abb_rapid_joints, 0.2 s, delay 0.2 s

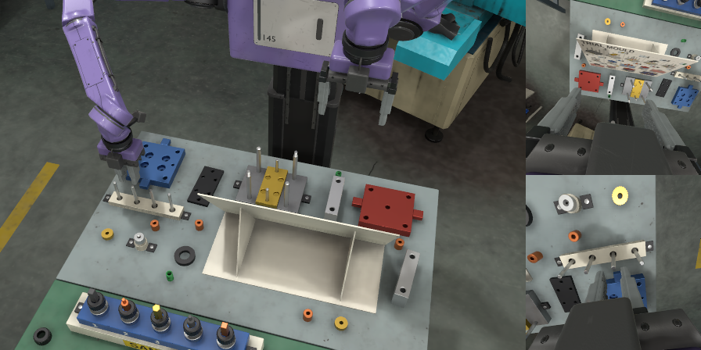R joints 118 64 39 109 -67 -72 59, 455 -335 943, 0 0 -100, 1 -100 0, 24. L joints 152 26 45 81 2 -116 73, 499 184 1334, 0 0 -100, 0 -100 0, 94. Torso joints 848. Base. Camera 1202 211 1975, -62 -17 -77, -26 97 0
T_ROB_R: MoveAbsJ [117.7,64.1,38.5,109.4,-66.7,-72.4,58.8], vmax, fine, tool0;
T_ROB_R: g_MoveTo 24.0;
T_ROB_L: MoveAbsJ [152.4,26.0,45.1,80.5,1.5,-116.1,72.7], vmax, fine, tool0;
T_ROB_L: g_MoveTo 94.0;
Set_torso [847.5];
Set_base [0.0,0.0,0.0];

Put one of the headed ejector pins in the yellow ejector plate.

T_ROB_R: MoveAbsJ [117.0,63.7,38.4,109.2,-67.2,-71.5,58.8], vmax, fine, tool0;
T_ROB_L: MoveAbsJ [152.3,26.0,45.1,80.5,1.5,-116.1,72.7], vmax, fine, tool0;
Set_base [-0.2,0.0,0.0];
